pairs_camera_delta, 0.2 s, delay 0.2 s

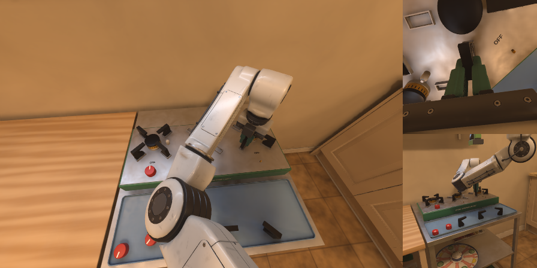R 167 24 502, 0 59 81, 78 51 -37, 14. Base. Head 10 54. Camera 1328, 0 -59 -81

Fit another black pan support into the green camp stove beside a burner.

position x=+0 y=+3 z=+4 grip=-14
